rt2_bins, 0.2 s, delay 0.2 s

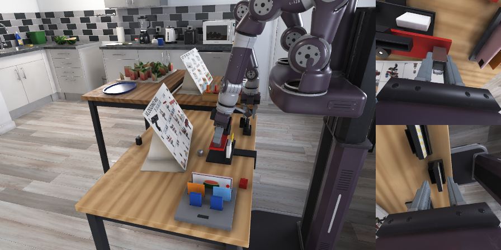R 222 -215 101, 0 0 -100, -100 1 0, 38. L 333 128 140, 21 -1 -98, 2 100 0, 27. Base. Camera 205 971 607, 26 -86 -43, -96 -27 -3

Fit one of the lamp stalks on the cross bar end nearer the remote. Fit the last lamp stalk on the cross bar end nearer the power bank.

0 128 128 128 128 128 128 152 128 128 128 128 128 128 103 128 128 128
